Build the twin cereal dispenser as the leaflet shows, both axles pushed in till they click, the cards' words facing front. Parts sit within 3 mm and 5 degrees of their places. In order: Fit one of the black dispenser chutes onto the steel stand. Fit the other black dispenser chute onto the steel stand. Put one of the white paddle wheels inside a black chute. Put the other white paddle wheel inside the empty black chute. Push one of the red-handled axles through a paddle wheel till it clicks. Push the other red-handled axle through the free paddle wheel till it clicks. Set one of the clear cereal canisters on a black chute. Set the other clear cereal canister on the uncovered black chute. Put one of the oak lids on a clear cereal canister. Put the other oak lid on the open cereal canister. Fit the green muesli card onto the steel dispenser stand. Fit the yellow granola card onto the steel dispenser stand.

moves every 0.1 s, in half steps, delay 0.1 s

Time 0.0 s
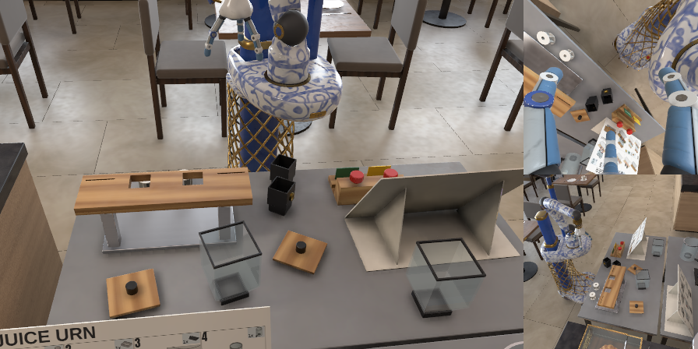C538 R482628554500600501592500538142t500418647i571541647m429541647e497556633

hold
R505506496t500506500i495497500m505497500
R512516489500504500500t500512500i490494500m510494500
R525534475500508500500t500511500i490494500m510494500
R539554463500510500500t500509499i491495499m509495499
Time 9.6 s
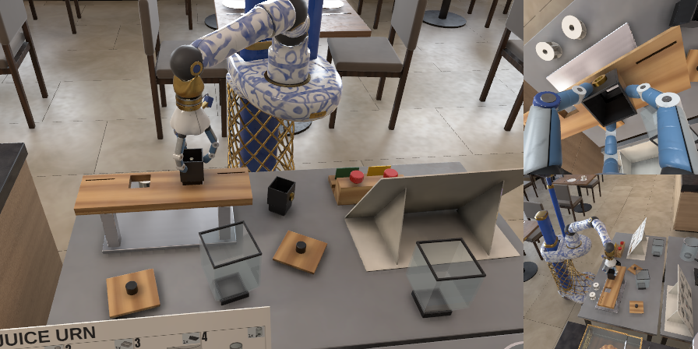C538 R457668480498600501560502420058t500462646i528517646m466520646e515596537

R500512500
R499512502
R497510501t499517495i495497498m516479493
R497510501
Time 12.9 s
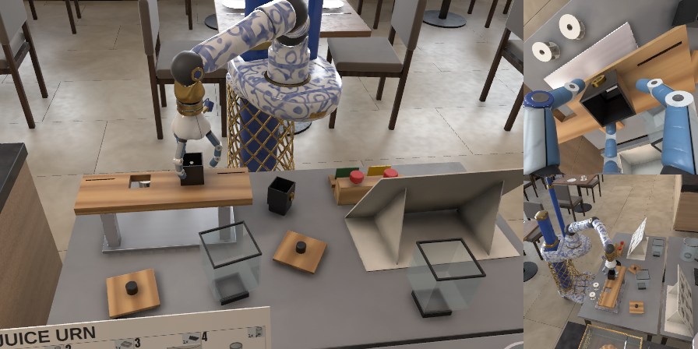C538 R457670480497600501560502420086t500449647i544525647m456526646e515596537

R502444497500504500500i501501500
R518450476502520504500m499500500
R535468456503538507500
R547488447503552511500
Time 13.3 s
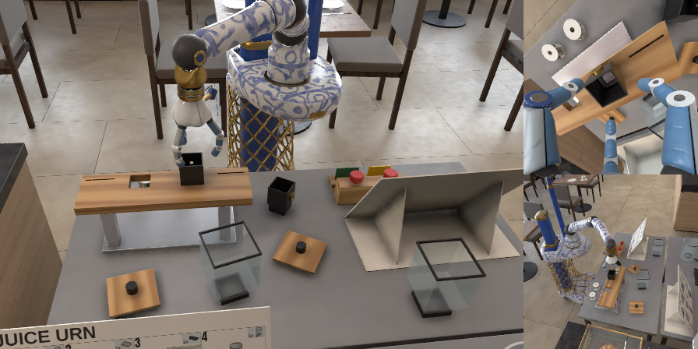C538 R460661477495600502552504414087t500448647i545526647m455526646e515594538

R553500453501558513500
R562512465500562514500
R569520477498564515500e557526484
R576528491497564517500e578520492
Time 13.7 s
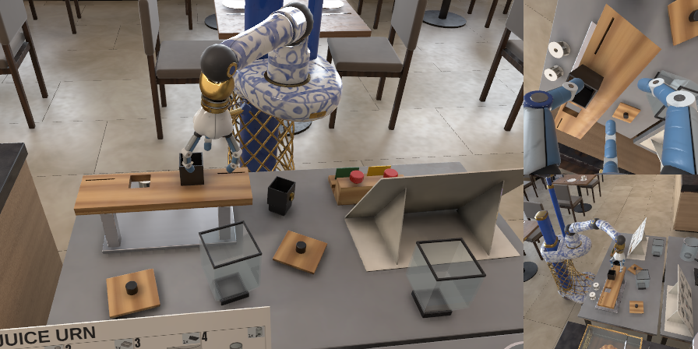C538 R473662467486599507504507400088t500448647i545526647m455526646e523603534

R581534506497564517500e592514501
R586540525494564517500e609506511
R587542538493564519500e618508522
R589546554493562519500e620514530
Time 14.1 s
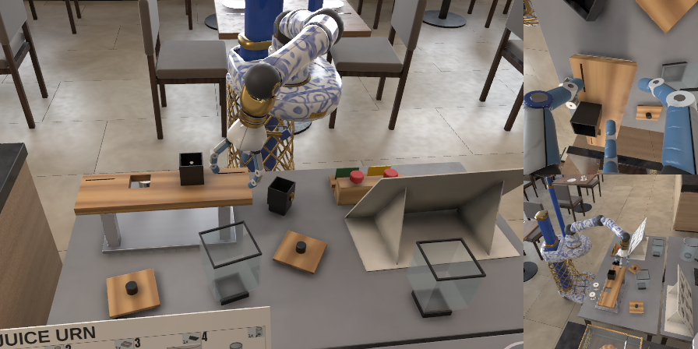C538 R488669471478597510463501407088t500448647i545526647m455526646e539604534

R588552562493558519500e618518538
R584556569494552517500e611524546
R577556569492546516500e600526548
R564554564494536513500e583530545
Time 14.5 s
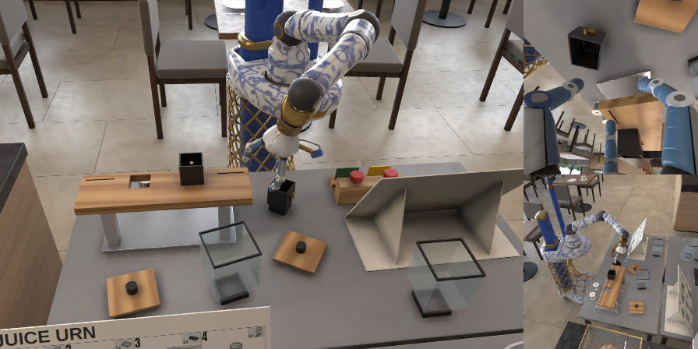C538 R506680484470594514430488429088t500448647i545526647m455526646e564608543

R551548553496528510500
R530538531499516506500
R511530512501506503500
R501516503
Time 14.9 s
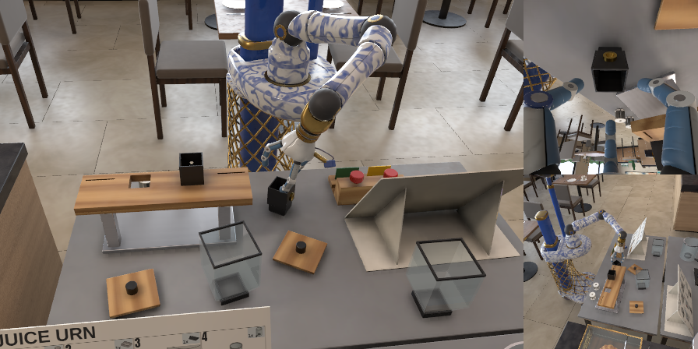C538 R515689493466593516420481443088t500448647i545526647m455526646e578613550

R500506500
hold
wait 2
R499508502500502500500
R499518502
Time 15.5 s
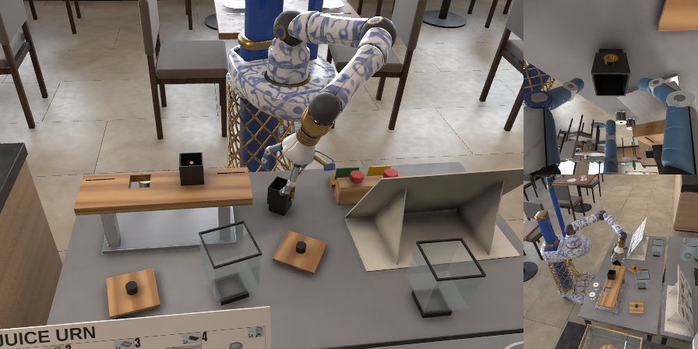C538 R515690493466593517420481443088t500448647i545526647m455526646e578614550

R500530500
R500538500
R500544500
R497544501499500502500
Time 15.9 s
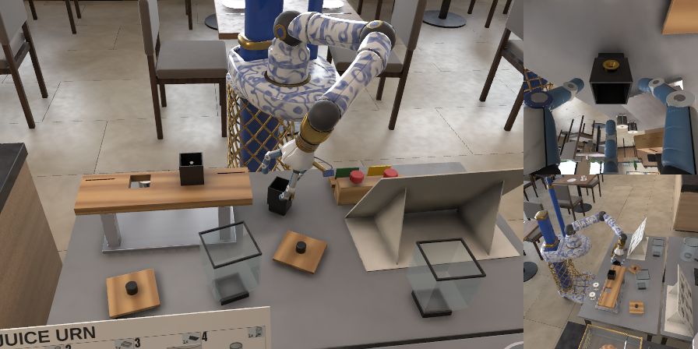C538 R515697493466593517420481444088t500448647i545526647m455526646e578618549

R499534502e504524498
R500522500e504518500
R500510500
hold
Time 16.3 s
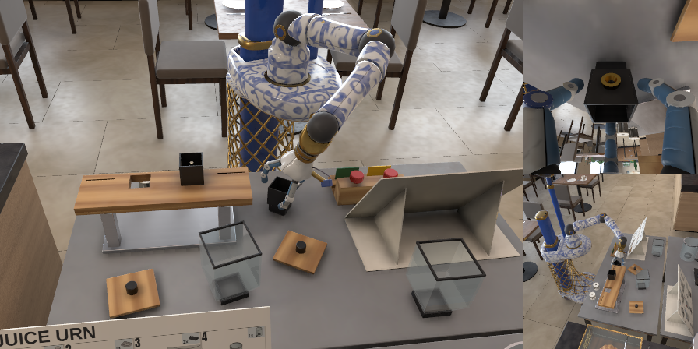C538 R515704493466592517420480444088t500448647i545526647m455526646e578622548

hold
hold
Rt500506500i495497500m505497500
R500500500t500511500i490494500m510494500
Rt500512500i490494500m511494500
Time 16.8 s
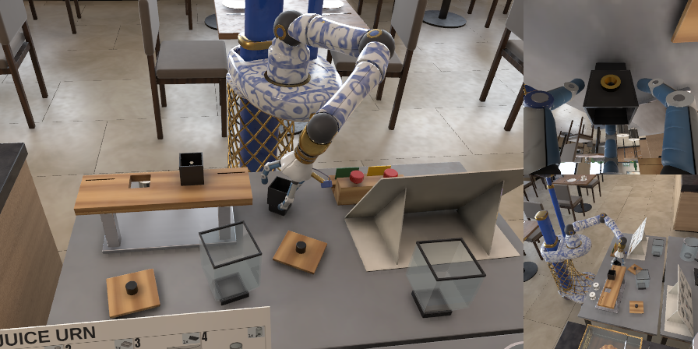C538 R515704493466592517420480444082t500451647i543525647m457525646e578622548

Rt500512500i490494500m510494500
Rt500512500i489494500m510494500
Rt500499500i501500500m510494500
Rt500506497i492493497m506497498
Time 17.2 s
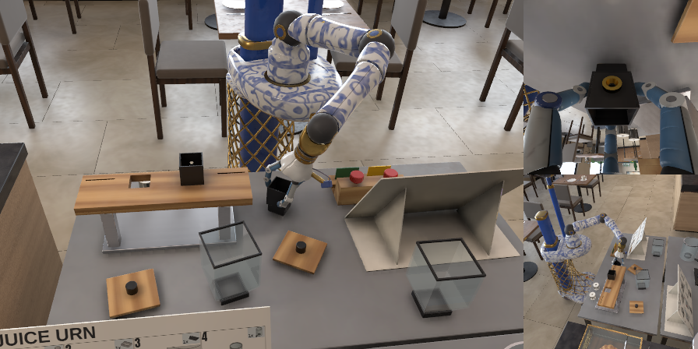C538 R515704493466592517420480444062t500461648i535522648m469518647e578622548

Rt500513495i484488494m513493495
Rt500520494i476485491m516491493
Ri478485492
Rt500518495
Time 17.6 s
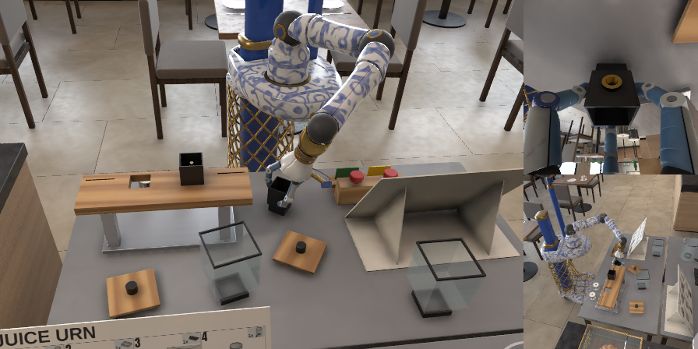C538 R515704493466592517420480444058t500462646i534521646m472516646e578622548

Ri479484492
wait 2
R500486500
R500470500i480483492m515493494
R497444501501498498500
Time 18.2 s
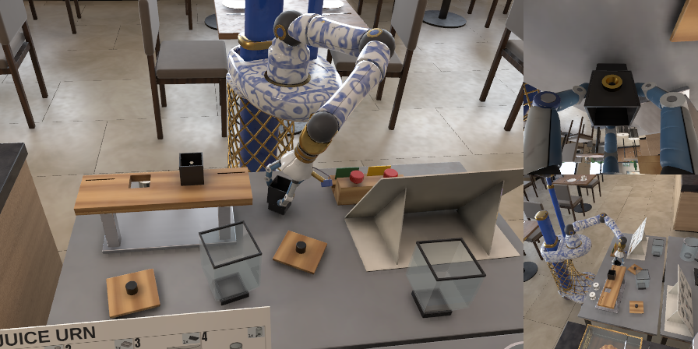C538 R515702493466592517420480444058t500462646i534521646m472516645e578621548

R491420499501494498500
R482398496500488496500e489442510
R470386495501482494500i480483492m513492495e480434509
R457382494503474492500e466426505
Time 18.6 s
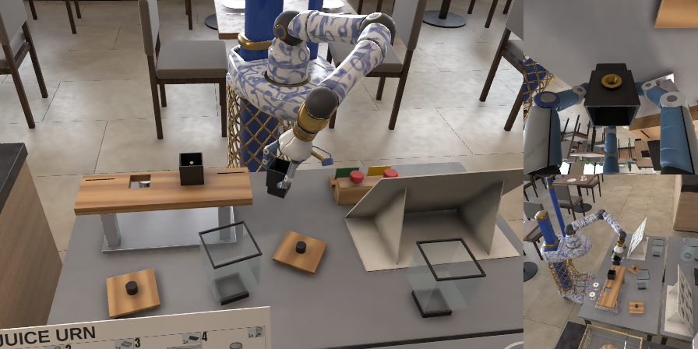C538 R512684493467593515423483439058t500462646i535521646m473517645e577612550

R444388491502464489500e454424502
R428400488503452488500
R414412484501444487500
R405424483500436486500
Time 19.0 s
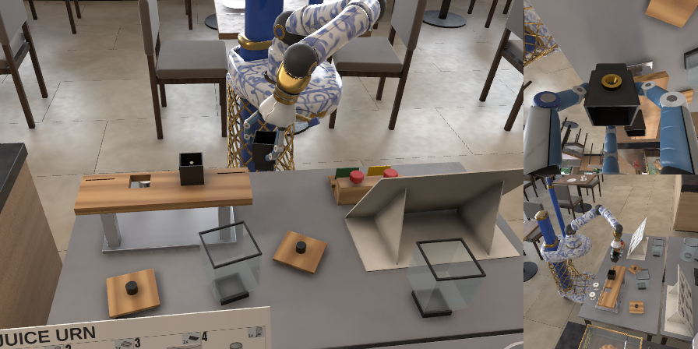C538 R499662490472596507443490418058t500462646i535520646m472516645e567595551

R399434484499432487500i481482492
R397442483496430491500e408452497
R398450481495430492500
R398462481493430496500m512493496
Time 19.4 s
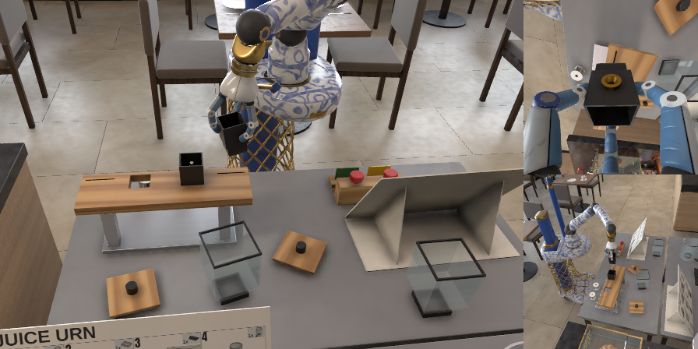C538 R478649486481598495488493401058t500462646i535520646m473516645e547582550

R397472483490430496500
R397484483489430498500
R397496483488432500500
R398508481486432503500e401518492
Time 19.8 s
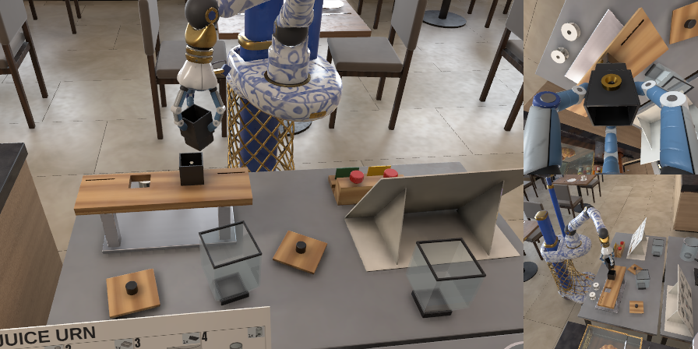C538 R454644482491598481544487411058t500462646i535520646m473517645e520578549

R398520481485430505500e399530491
R398538481484432507500t501517495m511493497e394540495
R400554482481436507500e393550497
R417564486483444508500
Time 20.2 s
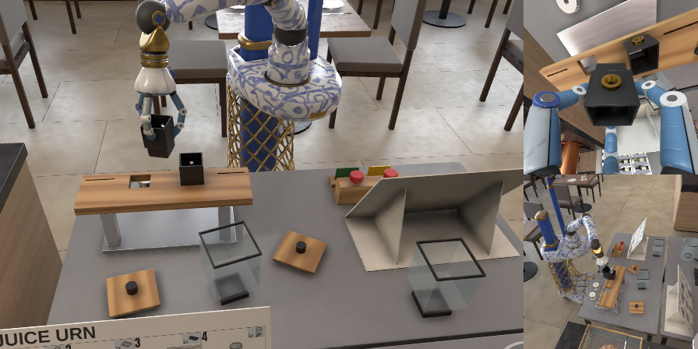C538 R433651478500595469581481444058t500462646i535520646m473517645e497587547

R436564488486456508500
R465554492490476505500
R486540496494490501500
R499520497t501517495m510493497
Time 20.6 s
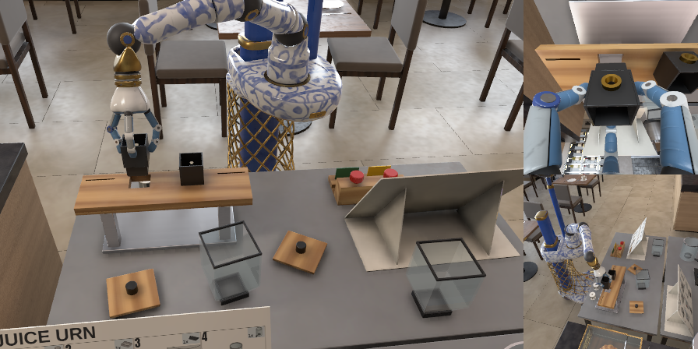C538 R424661476505593463591481464058t500462646i535520646m473517645e487594548

R500508500
hold
hold
hold
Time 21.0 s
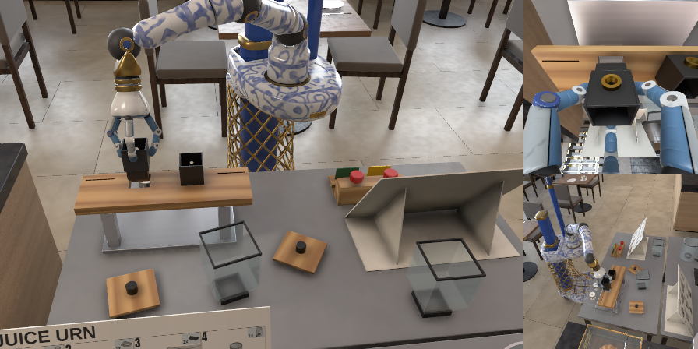C538 R424663476505593463592481465058t500462646i535520646m472516646e486595547

hold
Rt501518495i480482492m509494497
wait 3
R501502498502502501500
R502504497
R500506496504502500500
R499506497504502500500
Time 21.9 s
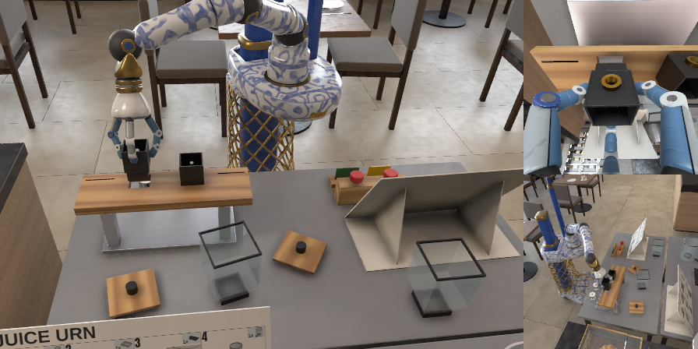C538 R424664475504593464591482464058t500462646i535520646m472516646e487595547

R499508497504502500500
R502508497
R501510498
R500510500
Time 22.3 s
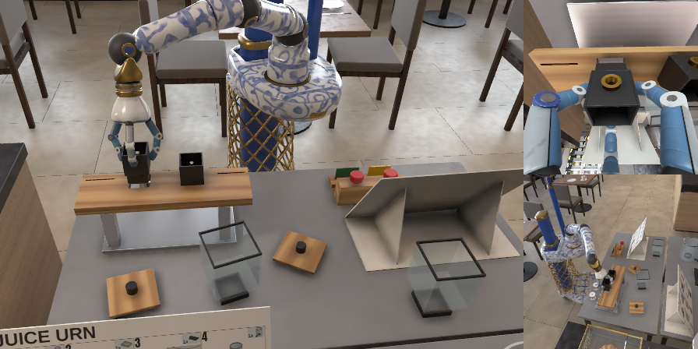C538 R424666475503594466591483462058t500462646i535520646m472516646e486597546

R500510500
R500510500t501517495i481481492m508494497
R500510500
R500510500
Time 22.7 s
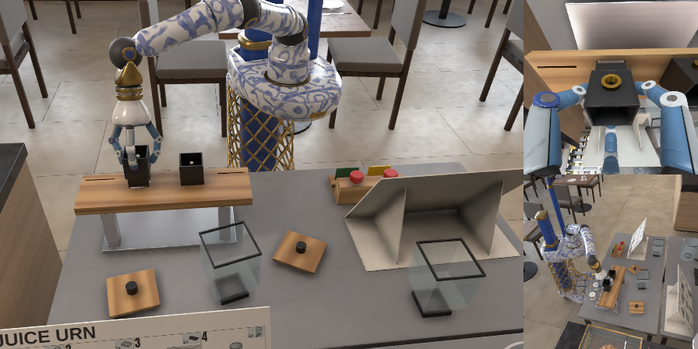C538 R424668475504594466591483462058t500462646i535520646m472516646e486598545

R500510500
R500512500
R500512500
R499510502
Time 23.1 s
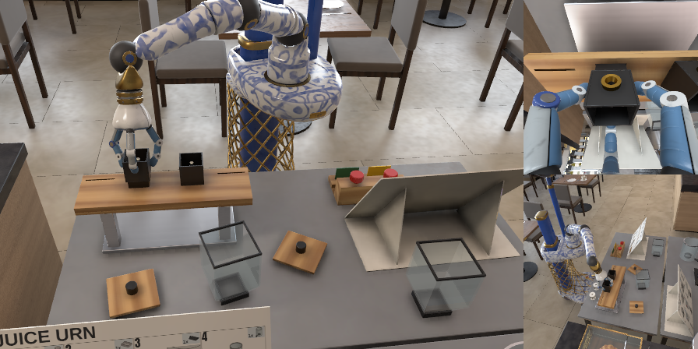C538 R424671475504594466591483462058t500462646i535520646m472516645e486599545

R499510502
R500510500
R500510500
R502510501
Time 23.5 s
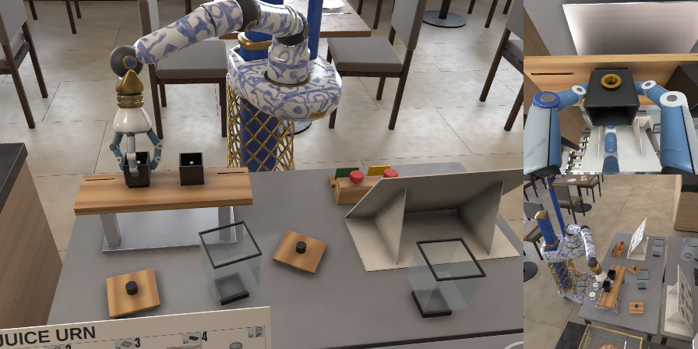C538 R424673475504594466591483462058t500462646i535520646m472516645e486600545

R502510501
R500508500
R500508500
R500508500
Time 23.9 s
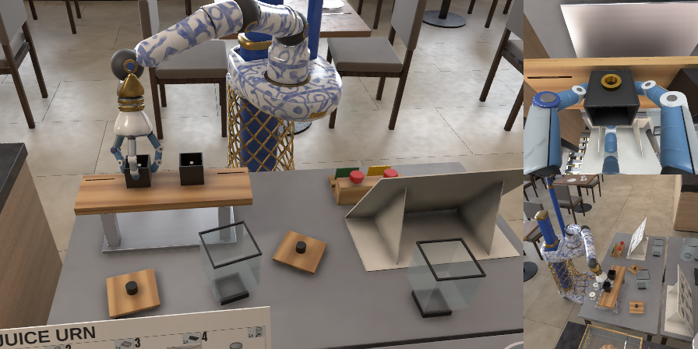C538 R424675475504594466591483462058t500462646i535520646m472516645e486600545

R500508500
hold
R500500500
hold
hold
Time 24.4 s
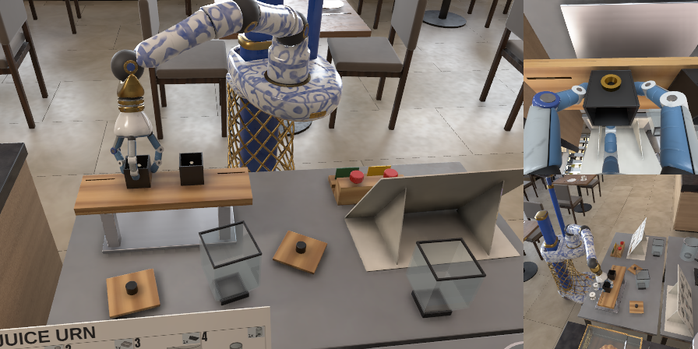C538 R424675475504594466591483462058t500462646i535520646m472516645e486600544

R500500500
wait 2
Rt501511498i488489497m505497499
Rt500502500i498498500m501499500
Rt500499500i501500500m499500500
Rt500499500i501500500m499501500
Rt500498500i501500500m498501500
Rt500498500i502501500m498501500
Rt500493500i507503500m491505500
Rt500491500i509505500m488507501
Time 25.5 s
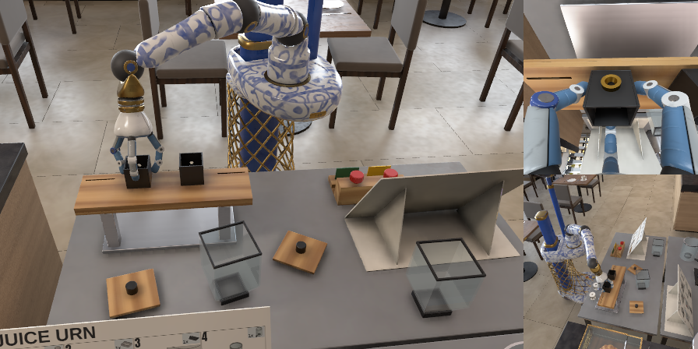C538 R424675475504594466591483462065t500458647i538522646m469518646e486600544

Rt500494500i506503500
Ri501501500
hold
hold
hold
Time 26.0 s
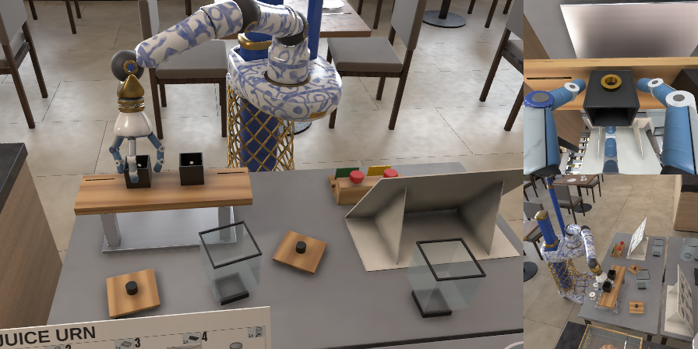C538 R424675475504594466591483462083t500451647i543525647m458524647e486600544

hold
R500488500
R500474500
R500454500
R500442500
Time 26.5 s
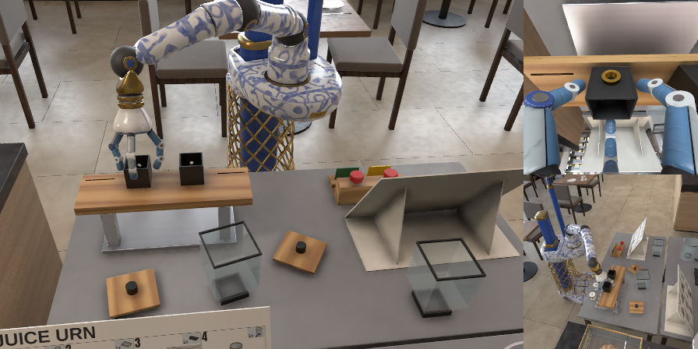C538 R424672475503594466591483462083t500451647i543525647m458524647e486600545

R500450500
R500466500
R500484500
R500494500
